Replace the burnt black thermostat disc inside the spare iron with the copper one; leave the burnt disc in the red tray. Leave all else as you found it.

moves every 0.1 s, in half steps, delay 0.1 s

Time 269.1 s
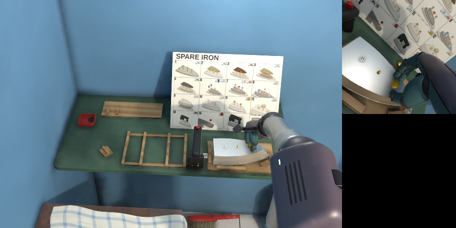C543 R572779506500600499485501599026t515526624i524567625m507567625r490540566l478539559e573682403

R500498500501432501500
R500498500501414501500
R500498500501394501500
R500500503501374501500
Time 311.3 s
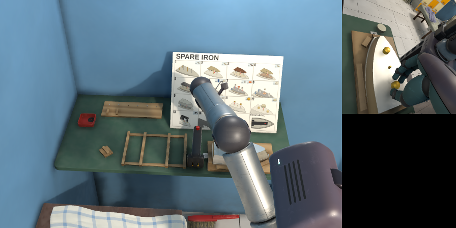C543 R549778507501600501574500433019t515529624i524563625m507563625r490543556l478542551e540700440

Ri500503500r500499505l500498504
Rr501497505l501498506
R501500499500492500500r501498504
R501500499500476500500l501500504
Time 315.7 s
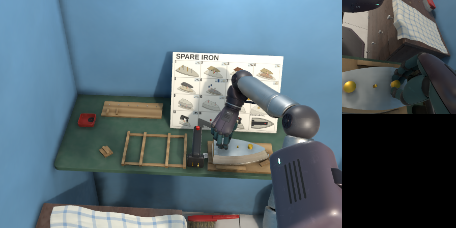C543 R549779507500600500439500421011t515533624i524559625m506559626r490540565l479539559e589702453

R500498497501648501500t501511497i499495498m500494497r500500497
R500496497501650501500t501512496r500500497l501501497
R501496499501650501500t502514496i498494498m500494497
R501496499500648503500r500500497
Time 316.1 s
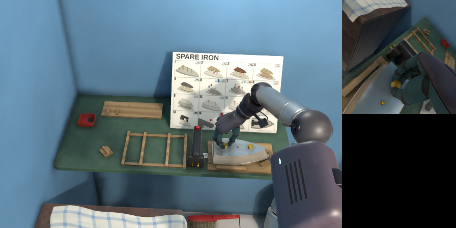C543 R549779507501600500400501491009t514534624i524558625m506558625r491540561l479540555e590692437

R501496499501644501500r500500497l500500498
R501496499501638501500l500500498
R501496499501624501500i499494498r499501498l500500498
R501496499501602501500
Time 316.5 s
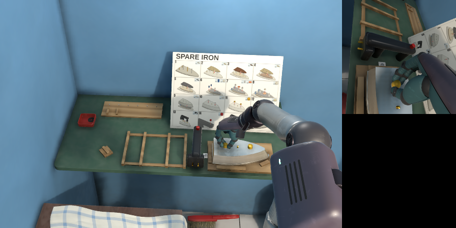C543 R549779506500600499424501565009t515534624i523558625m506558625r491540558l479540553e582684418

R501496499503582500500
R500496500503570500500t501513496m500493497r500501499l500501499
R500496500503566500500t501508498i499495499m500494498e472496472
R500496500501564501500r500501499
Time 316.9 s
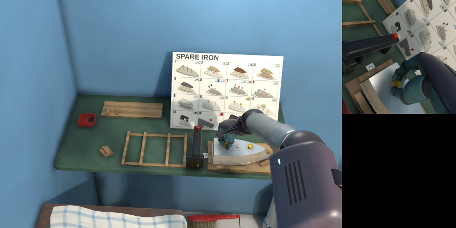C543 R549779506500600500463500593009t515535624i524559625m506559625r490541557l479541552e576682408

R500496500501566501500t501508497i499495498r500501499l500501499
R500496500500566500500
R500496500500566500500e477502498
R500496500500568500500t501511497m499493497r499501499
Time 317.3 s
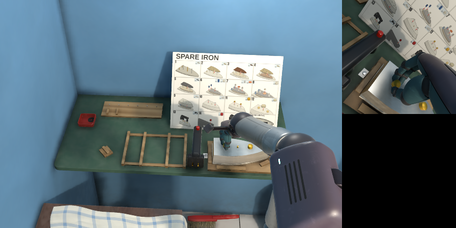C543 R549779506500600500497500600010t515534624i524559625m506559626r490542556l478542551e573682406

R500496500500584500500t501512496i499494498e460504515
R501496501501600501500t501511497
R501496501501618499500t501512496m500492496
R501496501501632499500t501508498i499496499m500494498
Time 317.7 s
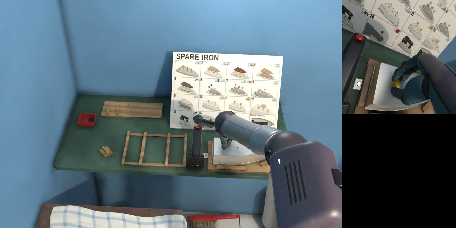C543 R549779506499600499551501586009t514534624i524558625m506558625r489543556l478542550e565683410

R503496500501642499500e396534571
R503496500501648499500t501511497m500494498
R501496499500650500500t502513496i499496499m500494497
R501498499500650500500t502515495i499495498
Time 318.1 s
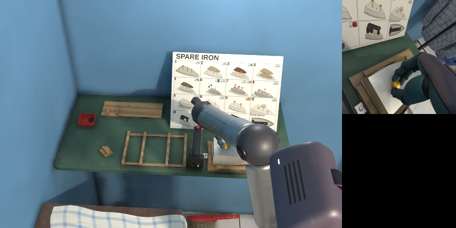C543 R549779507500600501597500523010t514533625i524558625m506558626r489543556l478542550e548689422

R501498499499650501500
R501498499499650501500
R501498499497622503500t501507498i499498499m500497498
R503498500497578503500t500499500i500501500m500500501
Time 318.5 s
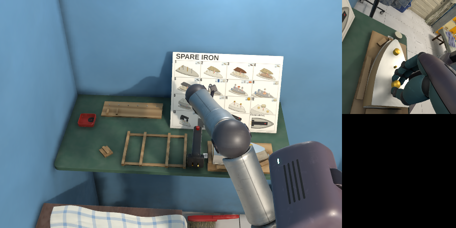C543 R549779507501600501588500453009t514534624i524558625m506558626r489543556l478542550e539697433

Rt500497500i500502500m500502500
Rt500495500i500504500m500504500
R501500499t501493500i500509500m500510499r500499502l500499502
R501500499i500507500r500499504l500499503
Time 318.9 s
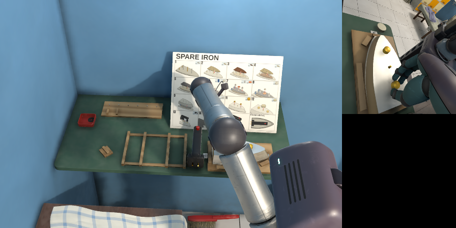C543 R549779507500600500574500433017t514529624i524561625m506561626r489543556l478542551e537701440

Rt501497500m500505500r501497505l501498506
Rt501500500r500499506l501499504
R501500499500496500500m500499500
R501500499500484500500t500501500r500500504l500500502
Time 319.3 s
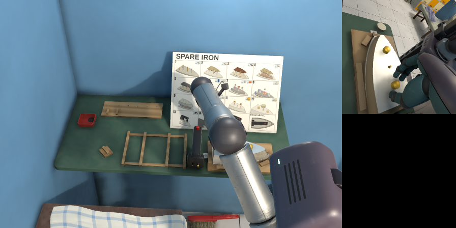C543 R549779507500600500574500433027t515525624i524567625m506568626r490540562l478540556e538701440

R501500499500464500500r500500502
R501498499500426500500r500500502l500500502
R501498499501392499500r500500502e531450429
R500498500501368499500
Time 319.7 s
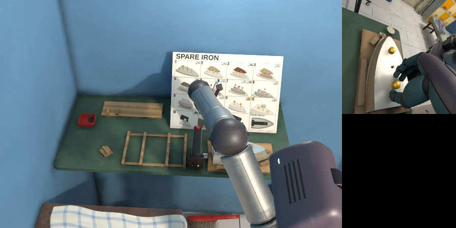C543 R549779507500600500592500461026t515526624i524567625m506568626r490540565l478540558e539697434

R499498499501358499500l501500501
R499498499500354500500
R499498499500352500500
R500498497501352499500l500499501
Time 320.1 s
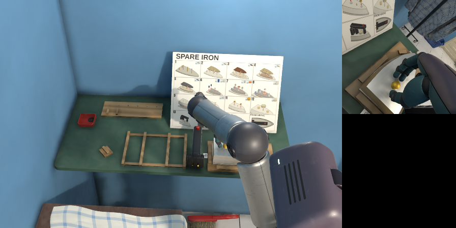C543 R549779507500600500596501529026t515526624i524567625m506568626r490540566l479540559e547689423

R500498497503354500500
R500498497503368500500
R500498497503382500500
R501498499503396500500
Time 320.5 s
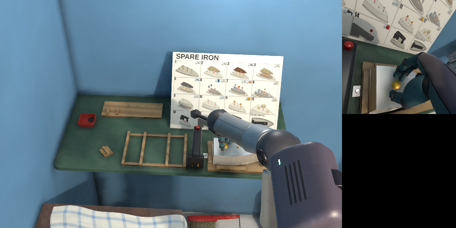C543 R549779507500600499547501588026t515526624i524567625m506568626r490540566l478539560e563683410

R504498498503412500500
R504496501503426500500e535496491
R504496501503434500500
R504496501503436500500
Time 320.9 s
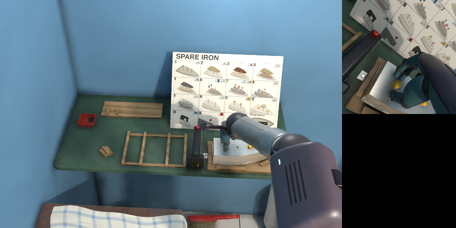C543 R549779506500600499500501600026t515526624i524567625m506568626r490540566l478539560e570682406

R504498501500434500500
R504498501500434500500e524502519
R501498501500432500500
R501498501501430501500
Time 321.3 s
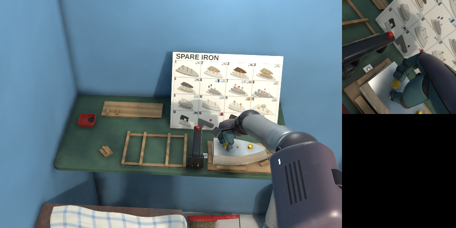C543 R549779506501600499461501592026t515526624i524567625m506568626r490540566l478539560e574682408

R501498501501420501500e532506542
R500498500501402501500
R500498500501384501500
R501498501501368501500
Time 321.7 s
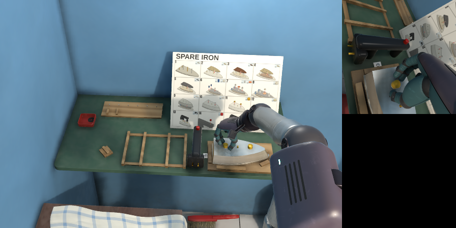C543 R549779506501600499426501568026t515526624i524567625m506568626r490540566l478539560e578683413

R501498501501360501500
R503500500501354501500
R504500498499354501500
R504502498499354499500
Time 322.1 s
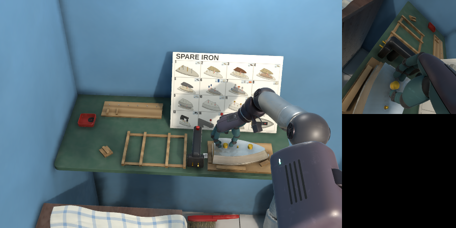C543 R549779507500600501400500497026t515526624i524567625m506568626r490540566l478539560e585688430

R504502498499354499500t500505500i500497501m500495500
R501502499500352497500
R501502499500364497500t500505500i500496500m500494500
R501500499500404497500t500505500i500493500m500494500
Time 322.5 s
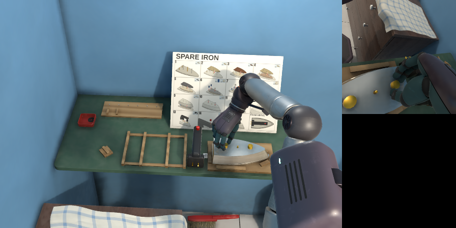C543 R549779507499600501434500425019t515530624i524565626m506563626r490540566l478539560e588698448

Rt500504500m500494500
R501498499499484499500t500500499i500494500m500494500
R501500499499498499500t500499499i500493499m500499499
R501500499499504499500t500506499i499497499m500497499r500500499
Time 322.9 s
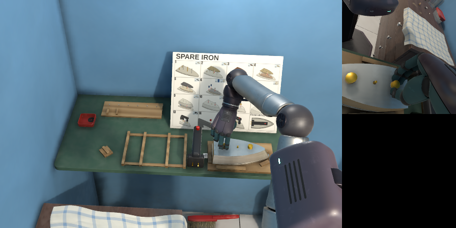C543 R549779507499600500460500408012t515531624i524558626m506558626r490540566l478539560e585702454

R501500499501514499500t501512497i499496498m500496497r500500497l501501498
R501500499501554499500t501517496i498494498m500493497
R501500499500596500500t501512497i499495498m500494497r500500497l501500497
R501498499500630500500r500500497l501500497
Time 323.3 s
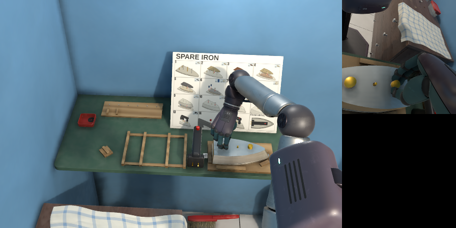C543 R549779507500600500440500420009t514534624i524558626m507558625r490540564l479540558e587700451

R501498499499644501500i499495498r500500497
R501498499501648501500t503513496i499494498m499494497r500500497l500500498
R501498499501650501500t503514495m499493497r500500497l500500498
R501498499501650501500t503515495i498493498l500500498
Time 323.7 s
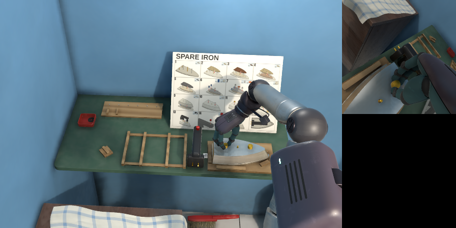C543 R549779507501600500403500478009t515534624i524558625m506558625r490540561l479539555e588693440

R501496499501648501500t502510497i498495498m500496498r500501497l500501498
R503496497501642501500t502512496m500496498l500501498
R501496499501636501500t502514496i498493498m500495498l500501498
R501498499501616501500t502515495r500501499
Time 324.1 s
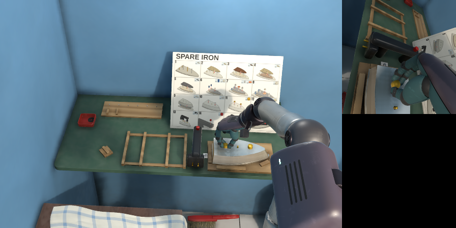C543 R549779507501600499417501556009t515534624i524558625m506558625r490541558l479540552e581685420

R501496499503594500500m500494497l500501499
R501496499503576500500i499492497r499501499
R500496500503568500500t502512496m500494497r499501499e474496466
R500496500501564501500t502509497i499494497m500495498
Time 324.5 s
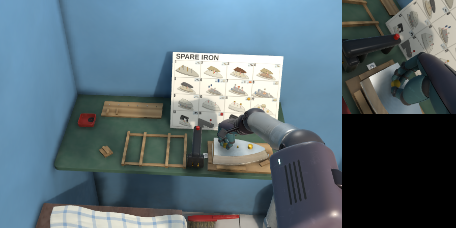C543 R549779506500600499458501591009t515535624i524558626m506558625r490542557l478541551e576682409

R499496499501564501500i498494498r500501499
R499496499501564501500t502510497
R500496500501564501500t503512497i498493498e476500494
R500496500500564500500t503513496i498492497m500493497
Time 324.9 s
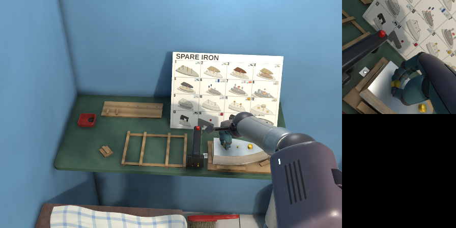C543 R549779506500600500496500600009t515534624i524558626m506558625r490543556l478542551e572682406

R500498500500574500500t503514496
R499496501500592500500
R501496501501606499500m499493497e442510532
R501496501501622499500
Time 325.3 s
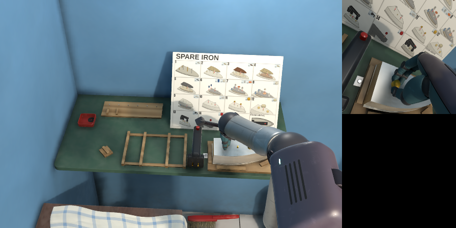C543 R549779506499600499533501594009t515534624i524558625m507558625r490543556l478542551e568682407

R501496501501634499500
R501496501500644500500
R501496499499650499500
R501498499499652499500
